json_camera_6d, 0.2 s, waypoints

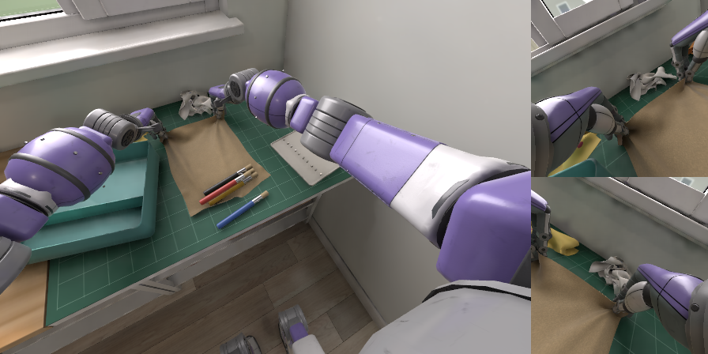R -166 -219 709, -23 47 85, -58 -77 27, 0, tips 14 43 125, 21 51 126, 5 50 127, -12 47 122. L -330 -136 648, 7 32 95, 29 90 -33, 0, tips 19 -42 126, 22 -54 127, 6 -43 123, -13 -47 122. Base. Head -23 56. Camera 499, 0 -55 -83
{"right": {"position": [-0.166, -0.219, 0.709], "rotation": [-0.780, 0.433, -0.451, -0.582, -0.767, 0.270], "gripper": 0.000, "thumb": [0.014, 0.043, 0.125], "index": [0.021, 0.051, 0.126], "middle": [0.005, 0.050, 0.127], "ring": [-0.012, 0.047, 0.122]}, "left": {"position": [-0.330, -0.136, 0.648], "rotation": [0.955, -0.296, 0.024, 0.287, 0.901, -0.325], "gripper": 0.000, "thumb": [0.019, -0.042, 0.126], "index": [0.022, -0.054, 0.127], "middle": [0.006, -0.043, 0.123], "ring": [-0.013, -0.047, 0.122]}, "base": [0.000, 0.000, 0.000], "head": [-0.409, 0.983]}

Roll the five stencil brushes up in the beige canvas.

{"right": {"position": [-0.167, -0.219, 0.713], "rotation": [-0.782, 0.431, -0.450, -0.585, -0.757, 0.292], "gripper": 0.000, "thumb": [0.019, 0.080, 0.107], "index": [0.019, 0.029, 0.115], "middle": [0.005, 0.036, 0.119], "ring": [-0.012, 0.047, 0.122]}, "left": {"position": [-0.330, -0.136, 0.649], "rotation": [0.965, -0.262, -0.008, 0.244, 0.909, -0.336], "gripper": 0.000, "thumb": [0.020, -0.082, 0.106], "index": [0.019, -0.028, 0.115], "middle": [0.005, -0.038, 0.120], "ring": [-0.013, -0.047, 0.122]}, "base": [0.000, 0.000, 0.000], "head": [-0.409, 0.983]}
